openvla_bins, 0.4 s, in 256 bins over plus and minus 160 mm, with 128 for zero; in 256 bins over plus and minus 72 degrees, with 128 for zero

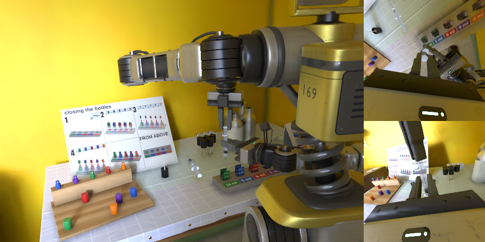R 155 75 952, -68 -19 71, 73 -24 64, 15. L 147 16 937, 4 95 32, 93 8 -37, 16. Base. Camera 1293, -4 -95 -31

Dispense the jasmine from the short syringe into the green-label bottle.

128 128 128 128 128 128 0 128 130 128 128 128 128 20 128 128 128
